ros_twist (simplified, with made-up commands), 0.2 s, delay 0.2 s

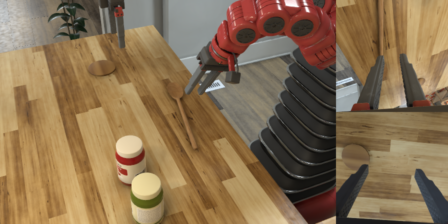R 712 -43 176, 0 0 -100, 0 100 0, 80. L 588 231 139, 27 -35 -90, 96 -1 29, 26. Camera 927 918 703, -28 -72 -64, -93 36 -1

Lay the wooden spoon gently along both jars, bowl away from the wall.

right_twist: {linear: {x: 0.000, y: -0.001, z: 0.000}, angular: {x: 0.00, y: 0.00, z: 0.00}}
right_gripper: {position: 0.080}
left_twist: {linear: {x: 0.004, y: -0.002, z: 0.001}, angular: {x: 0.00, y: 0.00, z: 0.00}}
left_gripper: {position: 0.026}
